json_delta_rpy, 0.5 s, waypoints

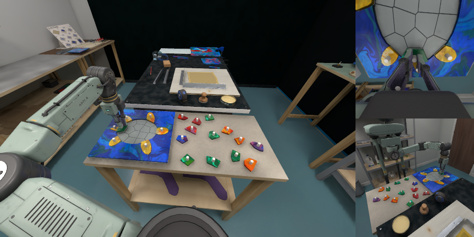R 669 328 48, 0 0 -100, -100 3 0, 9. Base. Camera 239 7 494, 74 6 -67, 9 -100 0

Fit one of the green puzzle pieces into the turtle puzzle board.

{"arm": {"position": {"x": 0.0, "y": 0.0, "z": -8.0}, "grip": 0.06}, "base": {"forward": 0.3, "left": -0.1, "turn_left": 0.0}}
